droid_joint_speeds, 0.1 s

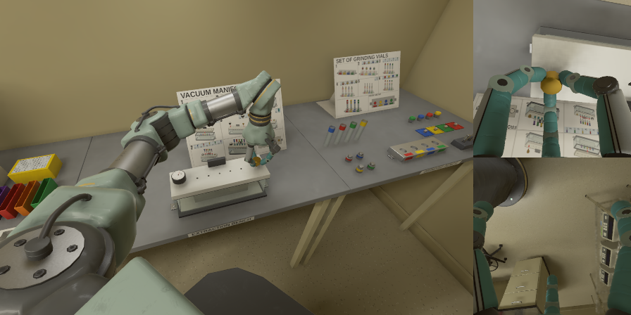R joints 162 67 -127 102 -123 153 -129, 333 -430 442, 0 0 -100, 14 -99 0, 142, tips 0 -84 145, 73 42 146, -72 42 146. L joints 70 43 -61 91 -154 134 172, 538 285 143, 0 0 -100, -100 1 0, 21, tips 0 18 145, 19 -6 146, -13 -11 145. Torso joints 421. Base. Head 35 42. Camera 93 48 613, 60 43 -68, 58 -82 0

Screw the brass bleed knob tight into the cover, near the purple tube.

[0.00, 0.00, 0.00, 0.00, 0.00, 0.00, 0.00, 0.00, 0.000, 0.000, 0.000, 0.000, 0.000, 0.000, 0.000, 0.000, 0.000, 0.01, 0.00, -0.02, 0.00, 0.03, -0.03, -0.08, 0.96, 0.000, 0.000, 0.000, 0.000, 0.000, 0.000, 0.000, 0.000, 0.000, 0.000, 0.000, 0.000, 0.00, 0.00, 0.00]
